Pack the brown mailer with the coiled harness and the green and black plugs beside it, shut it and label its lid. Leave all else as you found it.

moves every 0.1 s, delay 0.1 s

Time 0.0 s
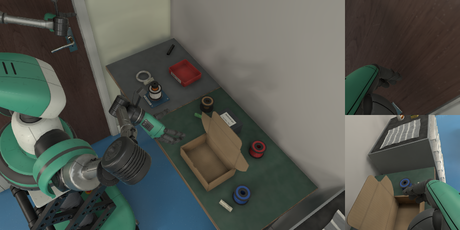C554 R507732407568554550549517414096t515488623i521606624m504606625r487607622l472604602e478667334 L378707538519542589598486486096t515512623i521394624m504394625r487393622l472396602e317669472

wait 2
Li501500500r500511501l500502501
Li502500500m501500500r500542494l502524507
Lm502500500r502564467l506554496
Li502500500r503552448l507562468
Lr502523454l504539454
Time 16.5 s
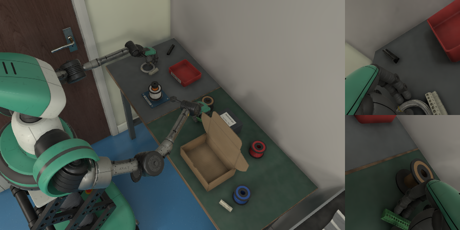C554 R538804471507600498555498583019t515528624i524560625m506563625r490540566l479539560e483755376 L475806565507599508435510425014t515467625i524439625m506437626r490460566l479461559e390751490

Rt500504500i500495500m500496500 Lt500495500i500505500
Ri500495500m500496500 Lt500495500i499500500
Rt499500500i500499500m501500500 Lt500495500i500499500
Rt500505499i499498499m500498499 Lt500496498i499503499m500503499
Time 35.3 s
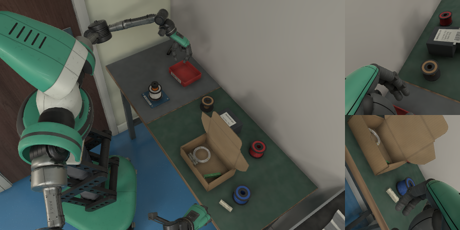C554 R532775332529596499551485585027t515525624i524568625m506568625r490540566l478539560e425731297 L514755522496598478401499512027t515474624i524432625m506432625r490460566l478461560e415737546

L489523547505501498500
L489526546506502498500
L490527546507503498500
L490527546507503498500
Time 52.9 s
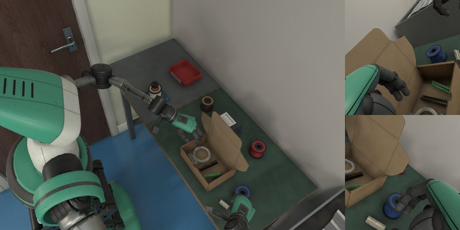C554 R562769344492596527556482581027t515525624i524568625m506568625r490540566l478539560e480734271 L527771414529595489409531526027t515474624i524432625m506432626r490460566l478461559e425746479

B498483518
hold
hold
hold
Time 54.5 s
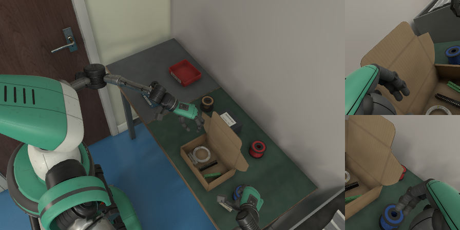C554 R568764352485594530559484579027t515525624i524568625m506568625r490540566l478539560e492736272 L528762426528594482405530508027t515474624i524432625m506432626r490460566l478461559e419743476

R511484522503507507500 L506469541489489504500
R513486524503508508500 L506471541489488504500
R513488525504508508500 L506477534488488504500
R513491524504508508500 L507487527487487504500
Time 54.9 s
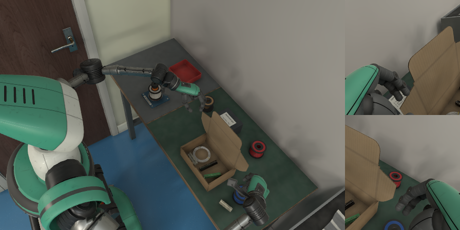C554 R572757362478591536568488572027t515525624i524568625m506568625r490540566l478539560e498737281 L531749443528592471404525487027t515474624i524432625m506432626r490460566l478461559e417738479

R513494524504508508500 L508498518487487504500
R513497523504508508500 L509507510488487504500e503501498
R512500522504508508500 L510513504488487504500
R510502520503507507500 L510516501488487503500
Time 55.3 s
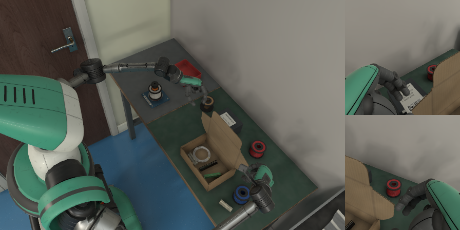C554 R577755372471585544577494564027t515525624i524568625m506568625r490540566l478539560e503737292 L534749449529587459407515465027t515474624i524432625m506432626r490460566l478461559e418738479

R509503518503506506500 L508517500488488503500
R508502515502505505500 L507515501490489503500
R506502512502504504500 L506511500492491503500
R504501509502504503500 L504508499494494502500
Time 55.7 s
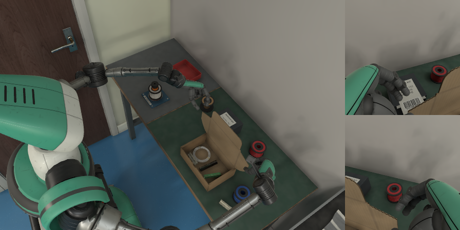C554 R581755380466580549582499557027t515525624i524568625m506568625r490540566l478539560e506737300 L538756449533580450414503449027t515474624i524432625m506432626r490460566l478461559e419741477

R502501505 L502503500497497501500
hold
hold
hold
R498506505t500501501i500498500m500497500 L501506496t500498500i500502500m500502500
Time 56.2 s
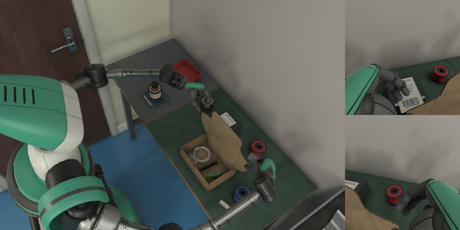C554 R582756382466579551584500555027t515525624i524568625m506568625r490540566l478539560e506737302 L539757449534579448416500445027t515474624i524432625m506432626r490460566l478461559e420742476

R496512509t500503500m500498500 L502513493t501494499m500503499
R494516511t501514496i499493498m500493497r500500498l501501498 L504516490t500498500m500502500
R494515511t500503500i500499500m500499500r500500499l501500500 L506516490t501494499i499503500m500504499r500500499
R493515510t501510498i499495499m500495499r500500498l500500499 L506514490501499499500t500501500i500501500m501500500r500499500
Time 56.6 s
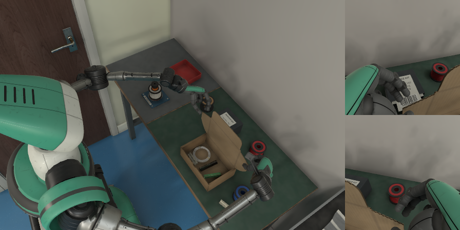C554 R580760385466579551584500555020t515529624i523565625m506565625r490540566l479539559e506739303 L540761447534579448416500445021t515470624i524434625m506435625r490460566l478461559e421744474

R494512509t499494502i501503501m500503501r500500501l500500501e498504498 L505512491m500499500
R496507505t500495501 L502507495500500500500r500500501
Rm500503501
R500500500
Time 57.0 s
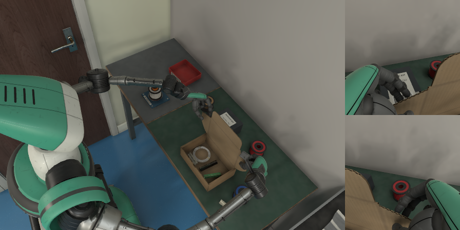C554 R578765388466579551584500555018t515531624i524564625m506564625r490540566l479539559e505741303 L542767443534579449417501445021t515471624i524435625m506435625r490459566l478461559e423747472

hold
Rt500503500i500498500m500498500 Lt500498500i500503500m500503500
Rt500505500i500495500m500495500 Lt500496500i500505500m500505500
Rm500495500
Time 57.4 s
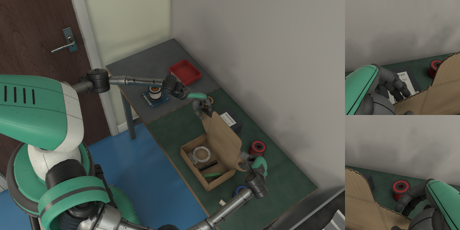C554 R578765389466579552584500555022t515529624i524565625m506565625r490540566l479539559e505741303 L542766443534579449417500445021t515471624i524436625m506435625r490460566l478461559e423747472

Rt500504500i500495500m500495500 Lt500497500i500505500m500505500
Rt500503500i500495500m500495500 Lt500497500i500505500m500505500
Rt500503500i500495500m500495500 Li500505500m500505500
Rt500503500i500495500m500495500 Lt500497501i500505500m500505500
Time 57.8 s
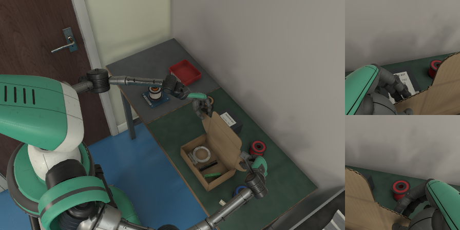C554 R578765389466579552584500555010t515534624i524559625m506559625r490540566l479539559e505741303 L542766443534579449417500445010t515467624i524442626m506441625r490460566l478461559e423747472

Rt500504500i500495500m500495500 Lt500497501i500505500m500505500
Rt500504500i500495500m500495500 Lt500496500i500505500m500505500
Rt499500500i499498500m500499500 Lt500494500i500501500m500504500
Rt500507498i499497499m499497498r500500499l500500499 Lm500501500
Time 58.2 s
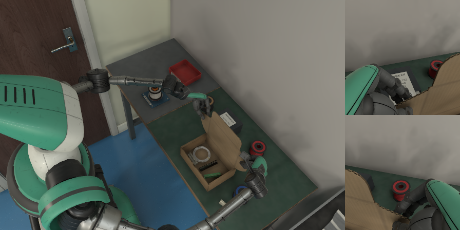C554 R578765389466579552584500555001t515537625i524553626m507553626r490540566l479539559e505741303 L542766443534579449417500445001t516464625i524447626m506447626r490460566l478461559e423747472

Rt501515494i498495497m499494496r500500497l500500497 Lt500492497i498505498m500503498r500500499
Rt502520492i498492496m499491495l501500497 Lt501485494i497509497m499507496r500500497l501499498
Rt502518492r500500497 Lt502480491i497513495m499511494
Rt502518493i498491496m499490495r500500497l501501498 Lt502481492i497512495r500500497l501499497
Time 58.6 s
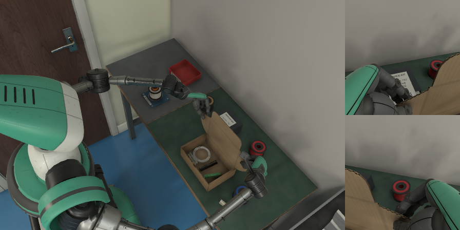C554 R578765389466579551583500555000t515539624i523552625m506552625r490540563l479539557e505741303 L542766443534579449417500445000t515461624i523448626m506448626r490460565l479461558e423747472

Rl500500498 Lt502481492r500500497
Rr500500497l500500498 Lr500500497l501500498
Ri498492497r500500497l500500498 Lt502480492r500500497l500500498
hold
Rr500501497l500501498 Lr500500497l500500498
hold
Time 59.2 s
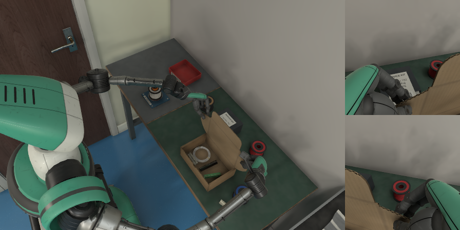C554 R578765389466579552584500555000t515539624i524551625m505552625r490541558l479540553e505741303 L542766443534579449417501445000t515461624i523448626m506448625r490460559l479460554e423747472

Lr500499497l500499498
Rr500501499l500501499
hold
Lr500499499l500499499
Rr499501499 L500500500500499500500
R499499498500505499500 L498500499500495499500
R497499497500511499500 L496500497500489499500i498510496r499499499
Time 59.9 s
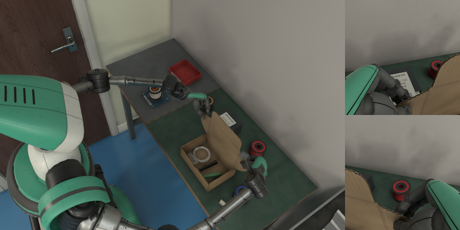C554 R578765389467579552584500554000t515539624i524552625m505552625r490542556l478541551e505741303 L542766443535579449417501444000t515461624i523449626m506448625r490458557l478458551e423747472

R495499496500515499500 L495500496501486499500
R495500496501516499500 L496500496501484499500e500503498
R495500497501516499500 L496500496500484499500
R495500498501517499500 L496500496500484499500
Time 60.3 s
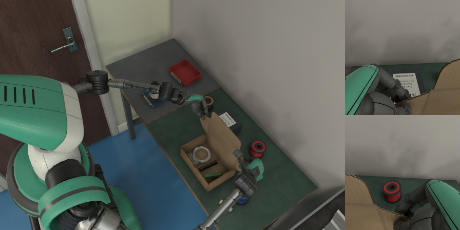C554 R577765388479579558593498535000t515539624i524551625m505553625r490542556l478541551e502742294 L541767442546578459431502428000t515461624i523449625m506448626r490458556l478458551e422749472

R495500498501517499500 L495500495500483499500
R494500498501516499500 L495500495501483499500m499512493r500499500
R492500498501516499500 L495500494501484499500
R491500499501517499500 L495500493500484498500
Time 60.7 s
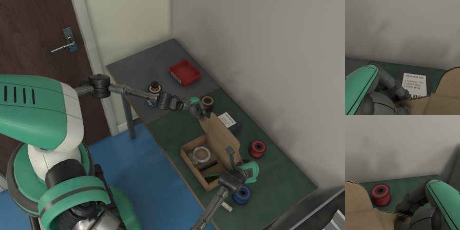C554 R575765387495578563599496512000t513539624i524550624m505554626r490542556l478541551e499742288 L539767441556578471450504413000t514461624i523450625m506446626r490457556l478458551e424751469

R491500499501517499500i498494497m500487493r500501500 L495500492500484498500
R491500500502516499500 L496500491500484498500i498507497e513503486
R489501502502516499500 L496500489500484498500e515502484
R486501504502516499500 L497500486500484498500e516503481
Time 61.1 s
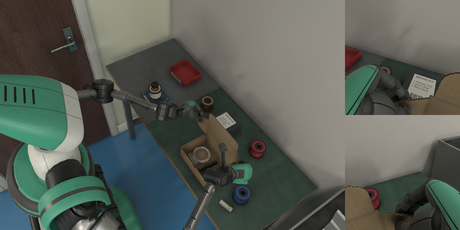C554 R572766386512576563599495488000t513540623i523550624m505555626r490543556l478542551e497744285 L538767439564576486472505404000t513461624i523450625m505446626r490457556l478458551e428754464

R483501507503516499500 L498501483500484497500t505482493i498508497m500515492e518504477
R480502509503516498500 L499502479500484496500
R478503513504514496500t504516494i498490496e499513511 L501503475501486495500i498511495m499513493
R478505515506511494500e498514511 L502504474503489493500
